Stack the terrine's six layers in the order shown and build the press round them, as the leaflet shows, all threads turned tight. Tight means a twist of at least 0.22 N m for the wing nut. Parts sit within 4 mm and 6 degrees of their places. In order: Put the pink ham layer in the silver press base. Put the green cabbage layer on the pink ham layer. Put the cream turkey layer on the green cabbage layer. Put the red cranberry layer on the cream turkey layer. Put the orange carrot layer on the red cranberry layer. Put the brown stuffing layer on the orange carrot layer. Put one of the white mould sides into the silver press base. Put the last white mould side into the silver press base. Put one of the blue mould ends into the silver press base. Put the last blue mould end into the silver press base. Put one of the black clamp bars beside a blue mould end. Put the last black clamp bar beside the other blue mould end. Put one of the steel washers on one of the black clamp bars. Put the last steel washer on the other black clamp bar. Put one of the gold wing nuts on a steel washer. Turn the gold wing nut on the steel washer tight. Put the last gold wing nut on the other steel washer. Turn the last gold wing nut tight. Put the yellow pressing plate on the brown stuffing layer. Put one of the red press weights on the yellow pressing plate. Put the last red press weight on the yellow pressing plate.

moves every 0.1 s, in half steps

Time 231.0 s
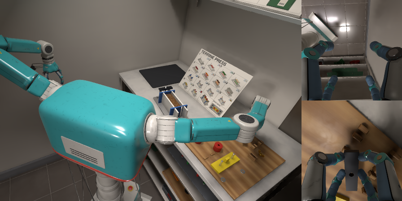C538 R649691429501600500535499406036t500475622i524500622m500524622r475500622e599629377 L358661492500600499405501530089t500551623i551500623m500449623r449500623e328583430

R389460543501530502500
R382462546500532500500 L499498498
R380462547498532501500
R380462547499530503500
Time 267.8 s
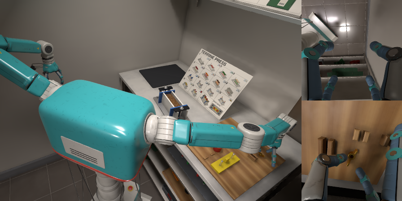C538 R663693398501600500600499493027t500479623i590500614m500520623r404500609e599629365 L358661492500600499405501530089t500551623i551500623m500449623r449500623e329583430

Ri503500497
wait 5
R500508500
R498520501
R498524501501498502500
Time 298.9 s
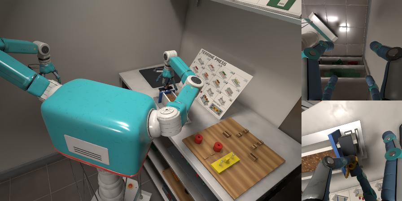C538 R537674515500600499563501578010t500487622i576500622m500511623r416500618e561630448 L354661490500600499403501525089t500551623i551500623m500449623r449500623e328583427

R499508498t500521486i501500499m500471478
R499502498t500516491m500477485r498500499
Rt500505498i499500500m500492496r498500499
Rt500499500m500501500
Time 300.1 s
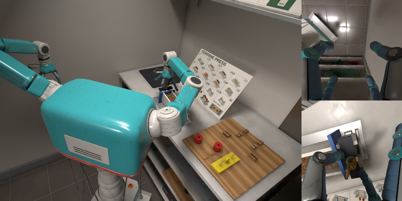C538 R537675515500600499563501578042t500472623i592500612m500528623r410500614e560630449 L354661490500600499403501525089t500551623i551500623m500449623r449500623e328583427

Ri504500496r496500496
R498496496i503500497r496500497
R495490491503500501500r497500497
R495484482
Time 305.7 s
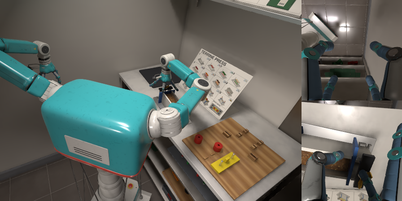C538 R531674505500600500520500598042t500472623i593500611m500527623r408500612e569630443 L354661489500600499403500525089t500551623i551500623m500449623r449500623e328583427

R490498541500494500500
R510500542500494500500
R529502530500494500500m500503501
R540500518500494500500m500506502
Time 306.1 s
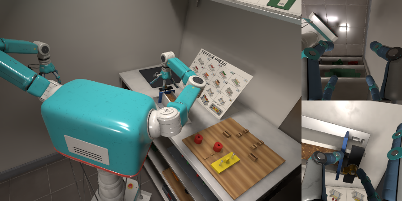C538 R534674512500600500516500599037t500472623i593500611m500522621r408500612e563629447 L354661489500600499403501525089t500551623i551500623m500449623r449500623e328583427

R542500503m500507502
R537498493500498500500m500508502
R519498497500490500500m500506502
R499498507500478500500t500504500i503500497m500501500r496500496
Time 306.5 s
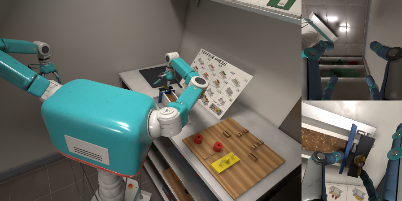C538 R540675512500600500510500600045t500472623i593500611m500530624r408500612e566629445 L354661489500600499403501525089t500551623i551500623m500449623r449500623e328583427

R485500514500472500500t500511500
R483498515500474500500t500511500
R491498509500484500500t500501499m500494498
Rt500506496i502500499m500482494r498500498
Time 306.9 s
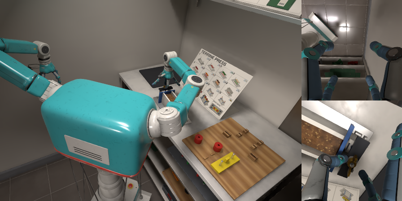C538 R537675515500600500494500600033t500480622i593500612m500527622r408500612e562628448 L354661490500600499403501525089t500551623i551500623m500449623r449500623e328583427

Rt500503500i504500497m500493500r496500496
Rt500502502m500492502
Rt500500502m500501503
Rt500501501m500497501
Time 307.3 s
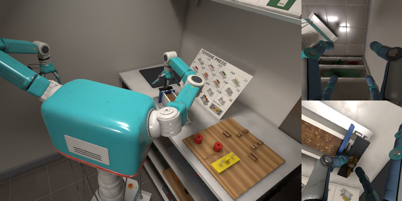C538 R537675515500600500494500600022t500483623i595500610m500519623r408500612e562628448 L354661490500600499403501525089t500551623i551500623m500449623r449500623e328583427

R499498498500504500500t500506498i501500499m500493497
R499498498500524500500t500501500m500497500
R499496498500542500500t500504498m500493497r496500497
R499496498500552500500t500498501i502500498m500501501
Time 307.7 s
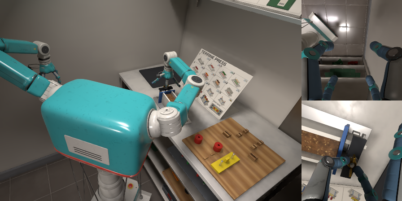C538 R537675515500600500511500599014t500486622i595500610m500514622r407500612e562628448 L354661490500600499403501525089t500551623i551500623m500449623r449500623e328583427

R499498498500554500500
R499498498500554500500r498500498
R499498498499554498500m500502501
R500496500499554498500m500501501
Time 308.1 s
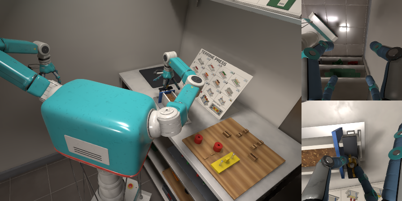C538 R537675515500600499549500587017t500485623i595500610m500516623r404500609e562629448 L354661490500600499403501525089t500551623i551500623m500449623r449500623e328583427

R500496500500554500500
R501498497500554500500
R501498497500554500500
R499498498500554500500
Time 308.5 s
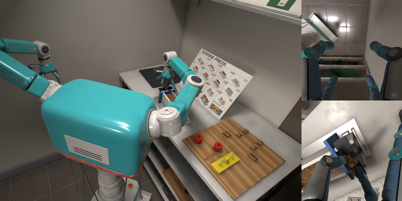C538 R537675515500600499582500557018t500484623i595500610m500516624r404500609e561629448 L354661490500600499403501525089t500551623i551500623m500449623r449500623e328583427

R499498498500554500500
R501498497500552500500m500499500
R501498497500552500500
R501496497500554500500m500499499
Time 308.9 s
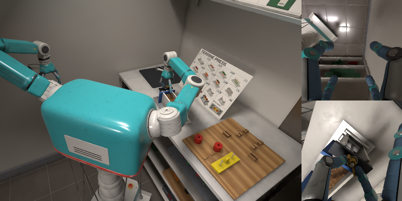C538 R537675515500600499598500520018t500484623i595500610m500516624r404500609e561629448 L354661490500600499403501525089t500551623i551500623m500449623r449500623e328583427

R499496498500554500500e498510501
R499498498500554500500
R499498498500554500500
R501496497499554498500
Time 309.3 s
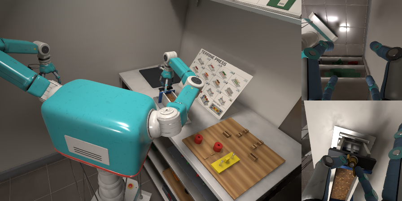C538 R537675515500600499598500480018t500484623i595500610m500516623r404500609e561630448 L354661490500600499403501525089t500551623i551500623m500449623r449500623e328583427

R501496497499554498500t500501499
R499496498500554500500
R499496498500554500500
R499496498500554500500
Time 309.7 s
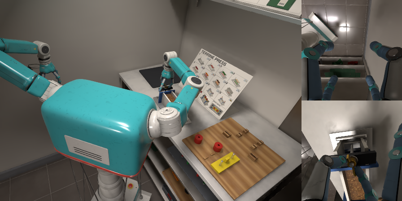C538 R537675515500600499582500443019t500484623i595500610m500516623r404500609e561630448 L354661490500600499403501525089t500551623i551500623m500449623r449500623e328583427

R499496498500554500500
R501496497500554500500m500499500
R501496497500554500500
R499496498499556498500
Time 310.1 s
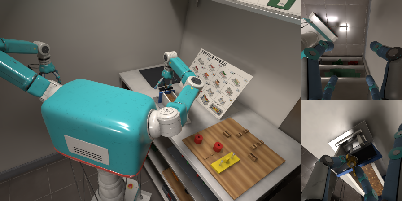C538 R537675515499600499554499416019t500483623i595500610m500516623r404500609e561631448 L354661490500600499403501525089t500551623i551500623m500449623r449500623e328583427

R499496498499554498500t500502499
R499496498500540500500
R499498498502526499500t500503499
R499498498502520499500
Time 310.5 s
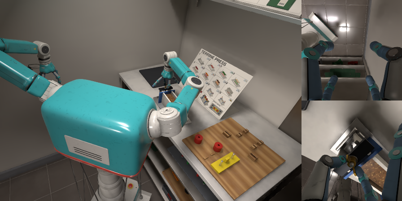C538 R537675515500600499530499405020t500483623i595500610m500517624r404500609e561631448 L354661490500600499403501525089t500551623i551500623m500449623r449500623e328583427

R499496498500518500500m500498499
R501496497500518500500
R499498498500496500500t500504499
Rm500497499
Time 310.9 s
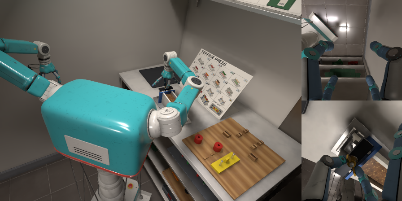C538 R537675515500600499527499404019t500484623i595500610m500516623r404500609e561631448 L354661490500600499403501525089t500551623i551500623m500449623r449500623e328583427

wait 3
Rt500499500m500501500
Rt500489504i498500502m500511504r504500504
Rt500470505i489500507m500530505r512500509
Rt500458503i482500512m500543502r519500513
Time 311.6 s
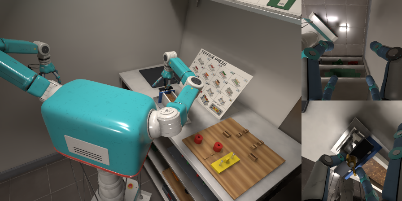C538 R537675515500600499527499404030t500478626i594500611m500521626r405500610e561631448 L354661490500600499403501525089t500551623i551500623m500449623r449500623e328583427

Rt500458497i481500511m500546496r520500511
Rt500472495
Rt500483495r507500503
hold
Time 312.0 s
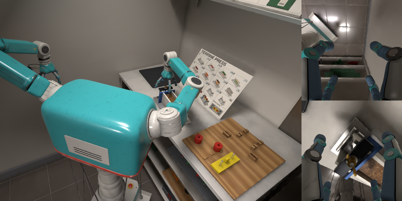C538 R537675515500600499527499404123t500432625i575500623m500568625r426500622e561631448 L354661490500600499403501525089t500551623i551500623m500449623r449500623e328583427

hold
R503476496t500506500i493500500m500495500r507500501
R512456489t500513500i487500500m500488500r513500500
R544460467502504499500
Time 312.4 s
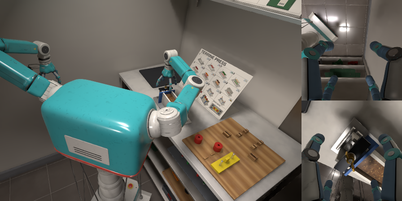C538 R538672515500600499527499404125t500430624i569500624m500569624r431500624e562629448 L354661490500600499403501525089t500551623i551500623m500449623r449500623e328583427

R577480443500510500500t500509499i490500499m500490499r510500499
R601496429500512500500t500506500i490500500m500490500r511500500
R606504421500512500500t500505500i489500500m500489500r512500500
R601506417500512500500t500505500i488500500m500488500r512500500
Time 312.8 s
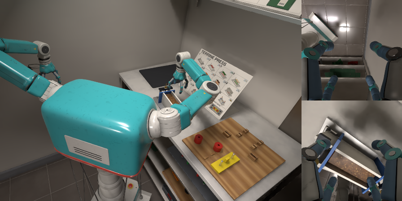C538 R558669500500600500519500402096t500443623i553500623m500553623r447500623e580629433 L354661490500600499403501525089t500551623i551500623m500449623r449500623e328583427

R596506411500512500500t500506500i489500500m500489500r512500500
R590506403500510500500t500508500i488500500m500488500r512500500
R581508394498510501500t500508500i488500500m500488500r512500500
R571508388498512501500t500509500i488500500m500488500r512500500
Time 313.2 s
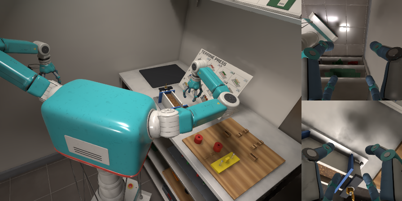C538 R577671479500600500511500401074t500452623i540500623m500540623r461500623e595629411 L354661490500600499403501525089t500551623i551500623m500449623r449500623e328583427

R562508383500514500500t500508500i488500500m500488500r512500500
R553508379500514500500t500511500i489500500m500492500r505500500
R547506377500516500500t500512500i494500500m500494500r505500500
R544506374498516501500t500512500i496500500m500496500r504500500
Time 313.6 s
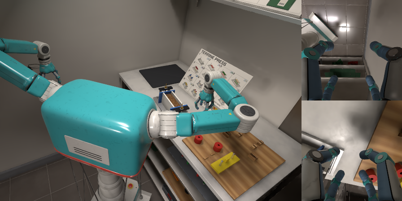C538 R589673454500600500500500400051t500464623i528500624m500529623r470500623e601623383 L354661490500600499403501525089t500551623i551500623m500449623r449500623e328583427

R539508375498514501500t500502499i495500499m500495499r505500499
R536508372500514500500t500508497i485500495m500484495r516500495
R533506371500514500500t500502499i498500499m500497499r502500499
R531506372500512500500t500509498i491500497m500491497r509500497
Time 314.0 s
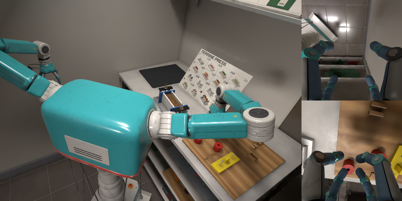C538 R597675426500600500490500401032t500473622i518500621m500519621r481500621e593602357 L354661489500600499403501525089t500551623i551500623m500449623r449500623e328583427

R533506371500512500500t500500501i507500502m500507502r493500502e422404434
R533506371500514500500t500500501i501500500m500501500r500500501e424426444
R532510374500514500500t500499502i508500502m500507502r493500502e432446454
R531516384499512498500e450464467
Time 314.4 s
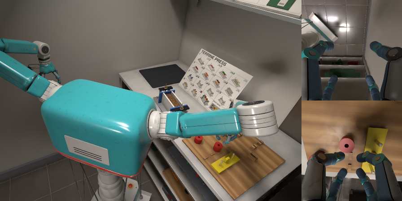C538 R604678398500600500480500402034t500474623i522500622m500522622r478500622e577585344 L354661489500600499403501525089t500551623i551500623m500449623r449500623e328583427

R524524402498510501500e469480478
R515534441e495498494
R506538477
R501524497499500498500
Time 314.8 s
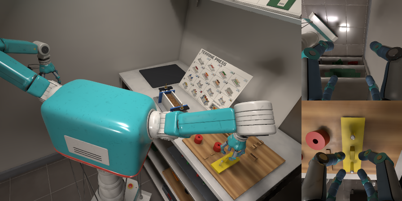C538 R607684384500600500476500403037t500475623i526500623m500525623r474500623e574583342 L354661489500600499403501525089t500551623i551500623m500449623r449500623e328583427

hold
R498498501
hold
hold
hold
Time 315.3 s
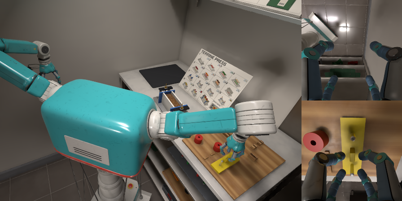C538 R607686385501600500475500403037t500475623i526500623m500525623r474500623e575583342 L354661489500600499403501525089t500551623i551500623m500449623r449500623e328583427

hold
R501510497
R503522496500502500500
R502528499
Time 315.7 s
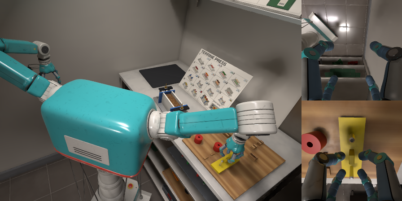C538 R608689384500600500475500403037t500475623i526500623m500525623r474500623e576584343 L354661489500600499403501525089t500551623i551500623m500449623r449500623e328583427

R500524500
R500522500
R499520498t500505499i496500500m500496500r503500500
R500512500t500506499r504500500
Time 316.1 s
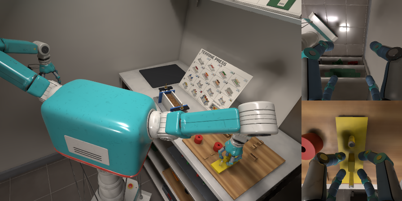C538 R608694384500600500475500403033t500477623i524500623m500524623r475500623e579587345 L354661489500600499403501525089t500551623i551500623m500449623r449500623e328583427

R500502500t500505500i495500500m500496500
Rt500504500i495500500m500495500r504500500
Rt500504500i495500500r504500500
Rt500504500i495500500m500495500r504500500
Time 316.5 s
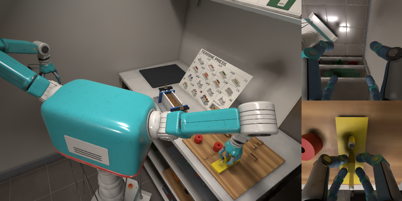C538 R608694384501600500475500403023t500482623i519500623m500519623r480500623e580587345 L354661489500600499403501525089t500551623i551500623m500449623r449500623e328583427

Rt500504500i495500500m500495500r504500500
Rt500504500i495500500m500495500r504500500
Rt500499500i499500500m500497500r504500500
Rm500500499r505500501
Rt500503499i495500498m500496498r502500499
Rt500508497i490500496m500491496r507500496
Rt500511496i485500493m500486494r512500493
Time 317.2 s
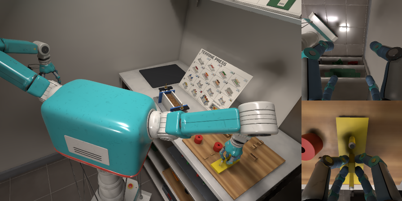C538 R608694384501600500475500403016t500485623i515500623m500515623r484500623e580587345 L354661489500600499403501525089t500551623i551500623m500449623r449500623e328583427

Rt500510495m500485493r513500493
R500494500r512500494
R500480500m500487493
R498464501
